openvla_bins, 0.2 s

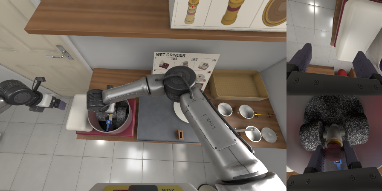R -190 83 608, 0 37 93, 100 3 -2, 42. L -459 52 560, 0 36 93, 100 4 -2, 94. Base. Head 0 69. Camera 1672, 0 -36 -93

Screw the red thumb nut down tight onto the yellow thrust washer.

128 128 128 128 158 205 99 128 128 128 128 128 128 254 128 128 128 128 128
